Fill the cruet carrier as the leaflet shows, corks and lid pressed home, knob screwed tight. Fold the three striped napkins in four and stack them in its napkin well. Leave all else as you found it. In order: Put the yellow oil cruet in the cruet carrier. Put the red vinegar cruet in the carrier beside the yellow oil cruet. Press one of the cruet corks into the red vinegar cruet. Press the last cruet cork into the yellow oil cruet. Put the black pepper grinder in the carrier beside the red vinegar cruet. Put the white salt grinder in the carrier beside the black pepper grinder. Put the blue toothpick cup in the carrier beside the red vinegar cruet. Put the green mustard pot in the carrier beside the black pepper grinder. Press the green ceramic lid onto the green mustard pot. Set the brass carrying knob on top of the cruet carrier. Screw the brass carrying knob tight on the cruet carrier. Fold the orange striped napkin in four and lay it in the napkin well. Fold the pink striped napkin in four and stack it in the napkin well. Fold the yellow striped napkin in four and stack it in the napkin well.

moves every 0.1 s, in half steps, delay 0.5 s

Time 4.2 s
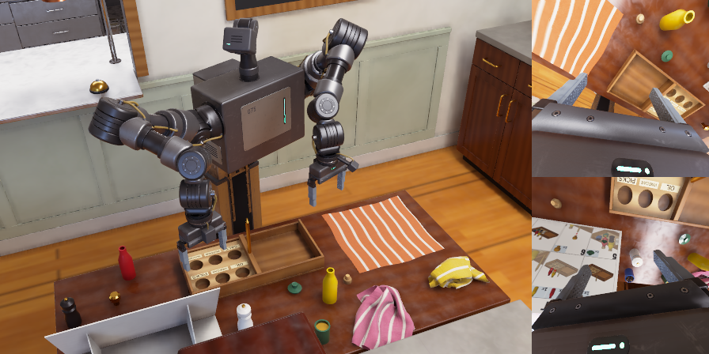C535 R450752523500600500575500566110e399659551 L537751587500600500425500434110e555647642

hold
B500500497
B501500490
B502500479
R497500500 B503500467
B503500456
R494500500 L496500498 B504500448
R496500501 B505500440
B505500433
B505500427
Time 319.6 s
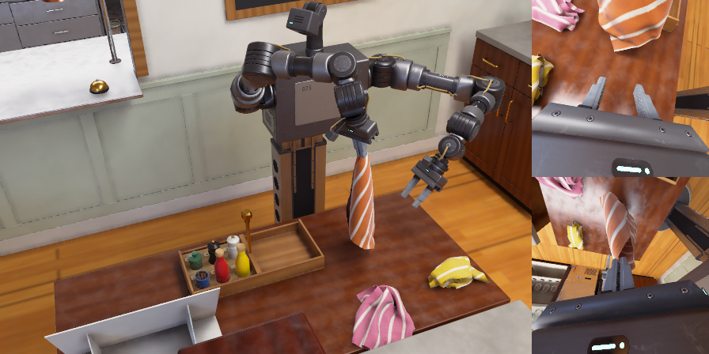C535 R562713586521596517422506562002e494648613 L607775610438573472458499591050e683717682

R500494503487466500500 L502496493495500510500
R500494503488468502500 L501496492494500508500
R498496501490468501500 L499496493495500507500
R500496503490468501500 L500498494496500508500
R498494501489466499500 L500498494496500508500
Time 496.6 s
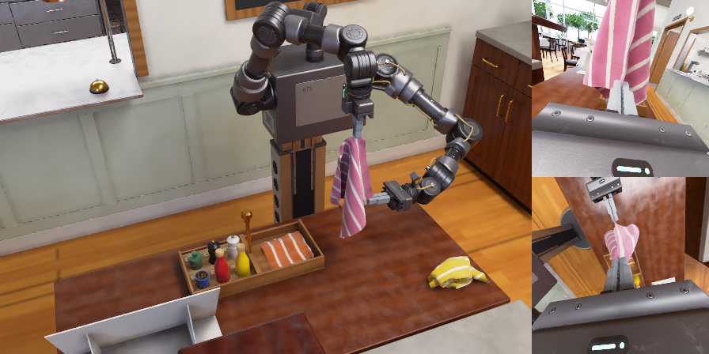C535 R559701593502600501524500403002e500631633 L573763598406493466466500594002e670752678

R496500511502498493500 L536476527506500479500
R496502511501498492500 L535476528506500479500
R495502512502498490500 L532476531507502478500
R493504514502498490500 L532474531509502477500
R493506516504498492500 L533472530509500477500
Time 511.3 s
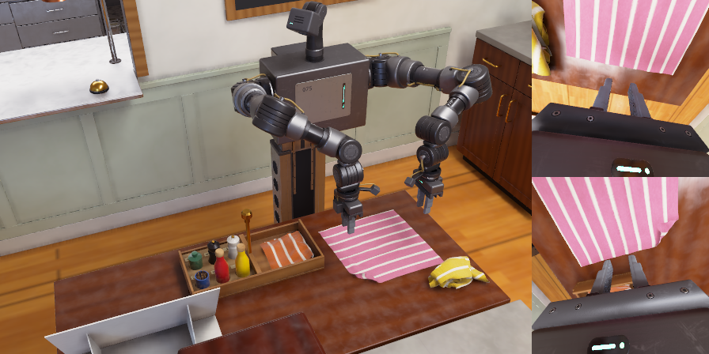C535 R554784589502600500534500406030e500681592 L619784612499600499467501594030e659692653

hold
R502502499502502499520 L499504498500500500520
R506508495500506497500 L497510497e497500497
R513518491500516494500 L498520494500498500500
R523530483500524494500 L495530491
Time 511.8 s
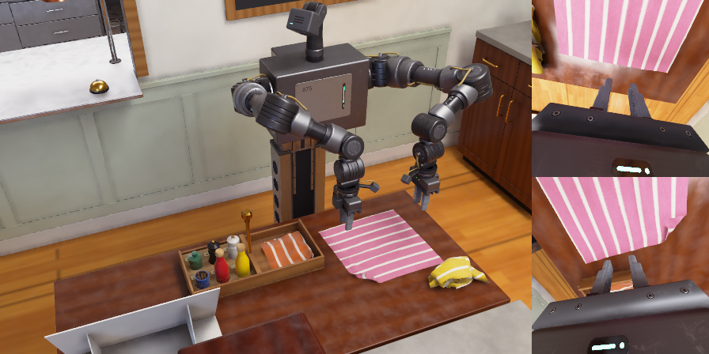C535 R554784591499600500534500406030e502680593 L618784614500600500467500594030e659692653

R529540481501532492500 L494540490
R533546477501534492500 L492546488500498500500
R535546476499536490500 L492548488
R535546476501536489500 L491548489500498500500
R532544476501536489500 L491546489500498500500
R529544475501534492500 L494544490
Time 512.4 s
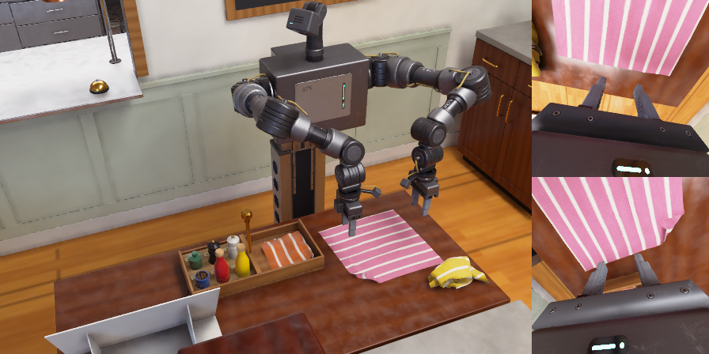C535 R557789588503600500520500402050e503686592 L617789612500600500466500594050e657695651

R523540478499528493500 L494542492500498500500
R516536481499518496500 L496536495
R508532485500508497500 L497532497
R502528487 L499526498
R498526488 L500526500e499514496
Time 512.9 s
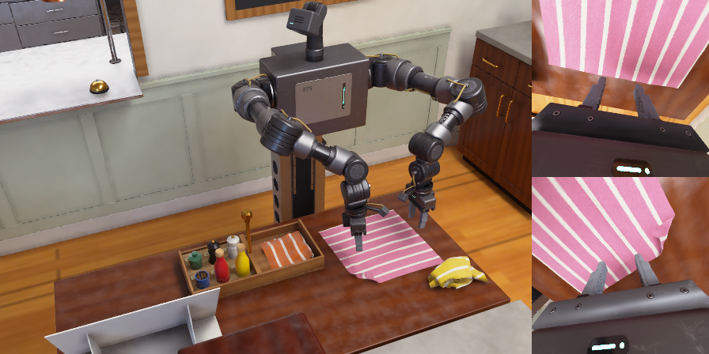C535 R565800582511599499490500400050e505698590 L615800609500600501464500593050e654703647

R498526488 L500522500e499512496
R499524490 L500520500e496506495
R499516493 L500514500e497508497
R499508496
L498502501
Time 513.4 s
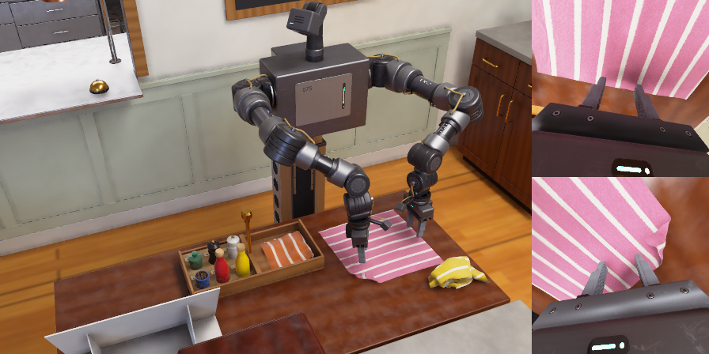C535 R567807579513599498482500402050e506705590 L615808609500600501464500593050e652709646

hold
hold
hold
L500500500
L500502500
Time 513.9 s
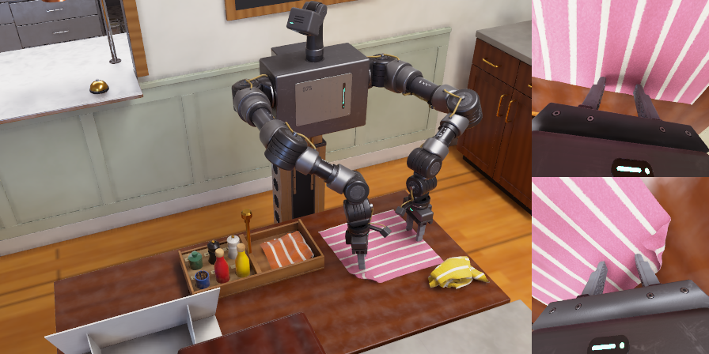C535 R567811577513599498482500402050e507708590 L615811609500600500464500593050e652710645

L500504500
L500506500
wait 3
R500500497
R501500492 L500502500
R499500483 L500504500
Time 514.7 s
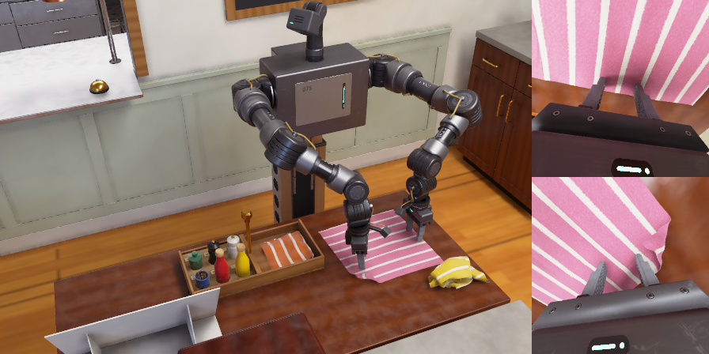C535 R567811577513599498482500402050e507708590 L615812609500600500464500593050e652711645

R498500476
R498500470
R498500470
R497498469
R497498469
R497498469
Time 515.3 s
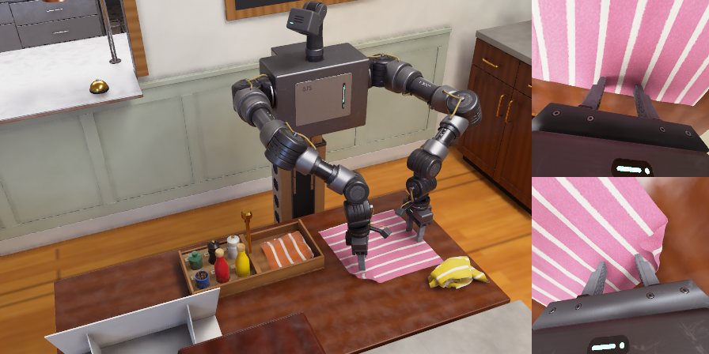C535 R567811575513599498482500402050e507708590 L615812609500600500464500593050e652711645

R497500469
R497498469 L500504500
R497500469e503512500
R497500469e503514500
R495500470e504512502
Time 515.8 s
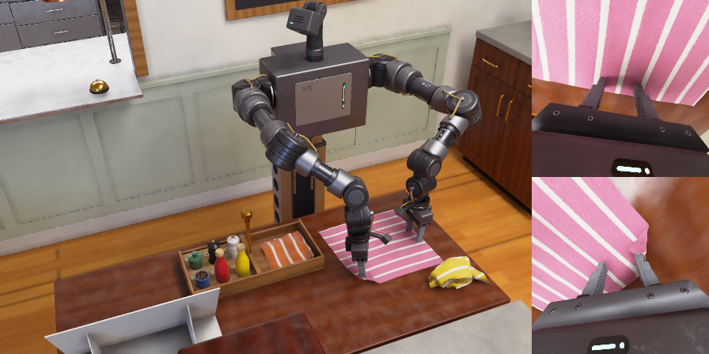C535 R566811568513599498482501402050e508709590 L615812609500600500464500593050e652711645

R498496476
R498500486
hold
R500500497
hold
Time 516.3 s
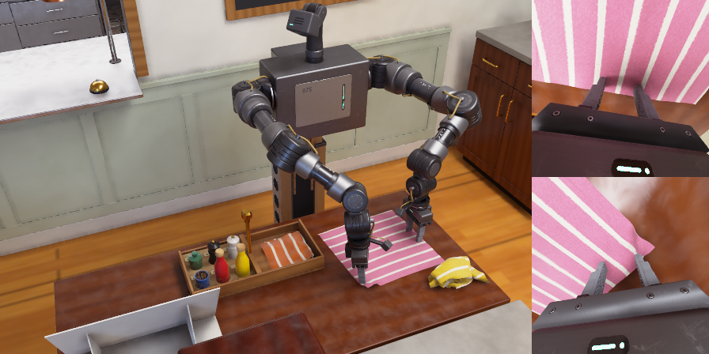C535 R565811560513599498482501402050e509712590 L615812609500600500464500593050e652712645

hold
hold
R497494503500498500500
R494486508500494503500
R490474516501486504500
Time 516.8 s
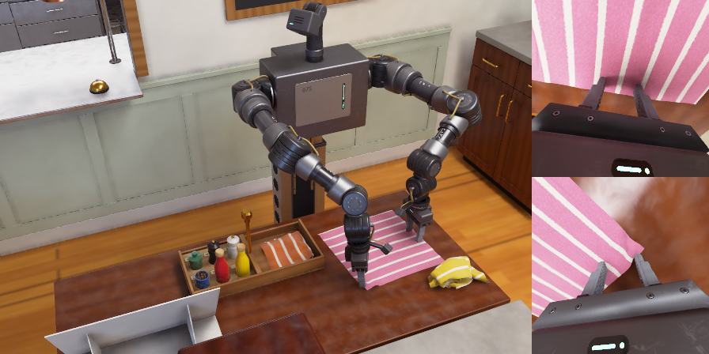C535 R565810557513599498482500402050e510712591 L615812609500600500464500593050e652711645

R487470524500478506500
R482474534501470507500
R479486544499466508500
R480494548499464508500e490480498
R480498548499464508500e485490495
R479500549501462507500
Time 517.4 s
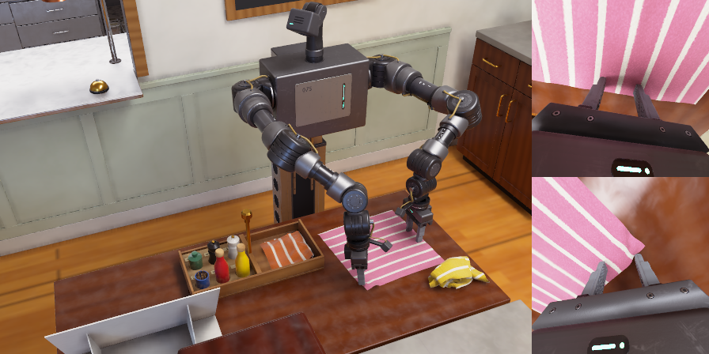C535 R563807559512599499488500401050e508707590 L615812609500600500464500593050e652711645

R479504547501464507500
R482506541500468506500
R484510537500474506500
R488516529498482504500
R493520522500488503500
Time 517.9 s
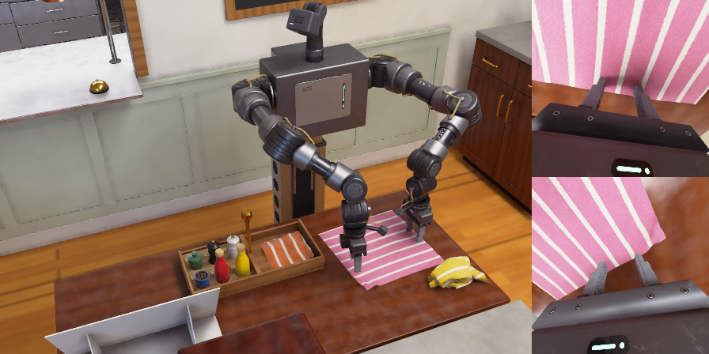C535 R559804570505600500516499401050e505703589 L615812609500600500464500593050e652711645

R496522517500492503500
R498522513
R498518510498496501500
R498514507
hold
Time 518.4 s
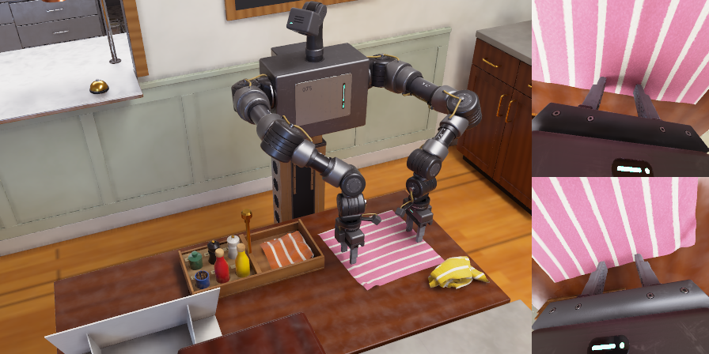C535 R555807579501600500538500408050e505702589 L615812609500600500464500593050e652711645

R498502501
hold
hold
hold
hold
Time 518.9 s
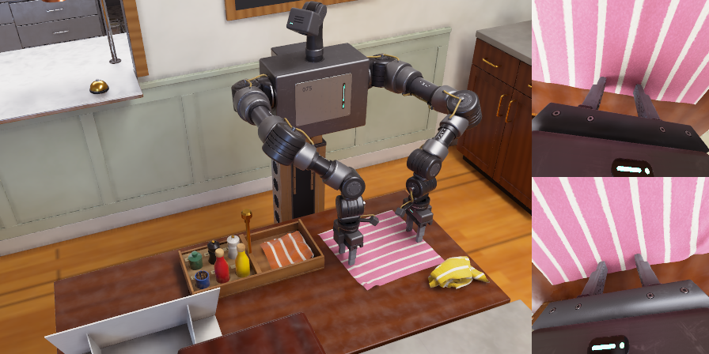C535 R554811582500600500542500409050e506704590 L615812609500600500464500593050e652711645

R500504500 L500506503
R500506500
R500508500
hold
L498504501
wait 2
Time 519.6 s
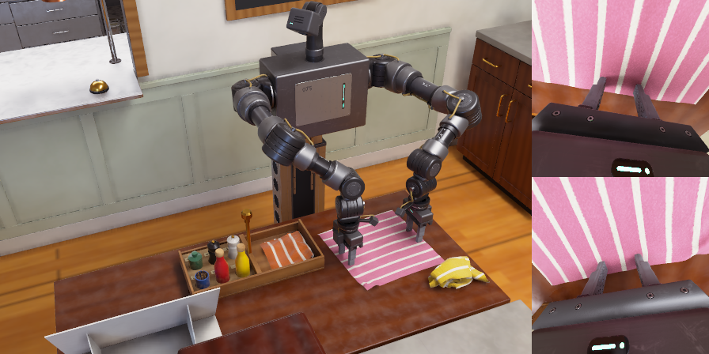C535 R554812582500600500541500409050e506704589 L615812609500600500464500593050e652711645

R500502500
R500504500
R500506500
R500508500 L501506502
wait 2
R500508500500500500497 L500506500500500500497
R500506500
R500506500500500500497
L500504500500500500497
R500506497500500500497
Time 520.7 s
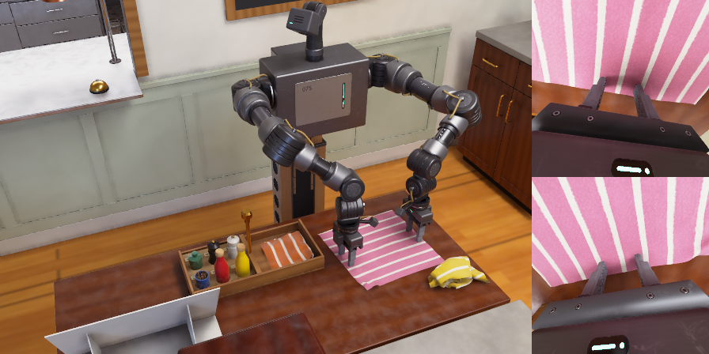C535 R554812582500600500542500409050e506705590 L615812609500600500464500593050e652711645

L502506499500500500497
R500506500500500500497
L502504499500498500497
R500506500500500500497
L500506500500500500497
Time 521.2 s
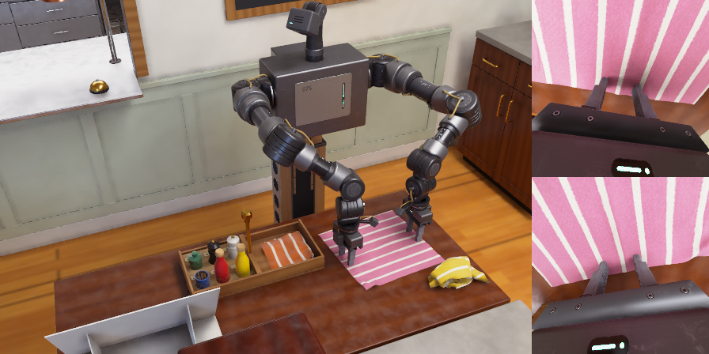C535 R554812582500600500542500409042e506705590 L615812609500600500464500593044e652711645

R499506498500500500497
L501506502500500500497
R499506498502500499497
L502504499500500500497
R500508500500500500497
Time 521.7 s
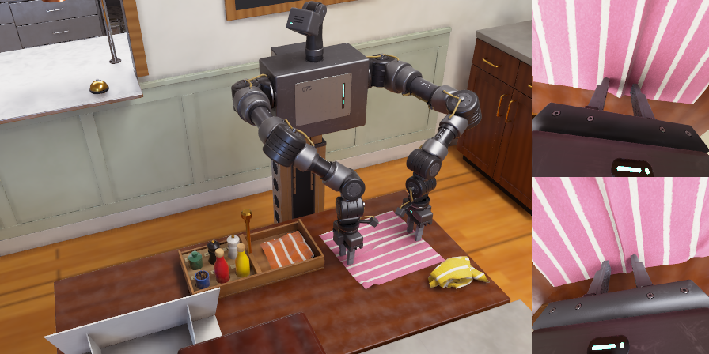C535 R554812582499600499542500409036e506705590 L615812609500600500463500593036e652711645

L502506499500500500497
R500506500501500502497
L500506500500500500497
R500506497500500500497
L502506499500500500497
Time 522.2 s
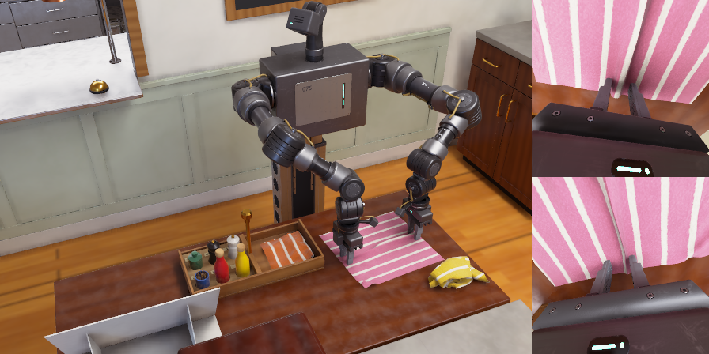C535 R554812582500600500542500409028e506705589 L615812609500600500463500593030e652712645

R500508500500500500497
L502504499500500500497
R500506500500500500497
L500506500500500500497
R499506498500500500497
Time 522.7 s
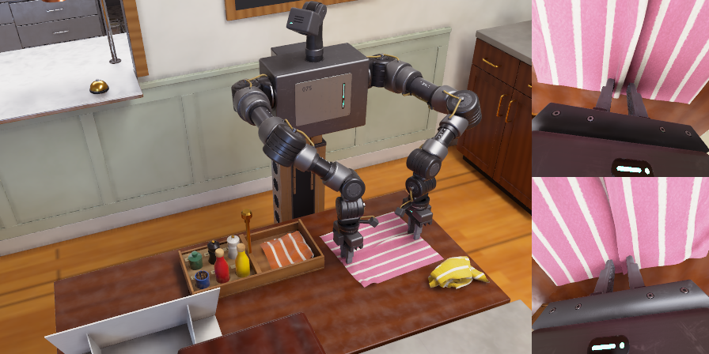C535 R554812582499600500542500409022e506705590 L615812609500600500463500593022e652712645

L500506500501500502497
R499508498502500499497
L502506499500500500497
R499506498500500500497
hold
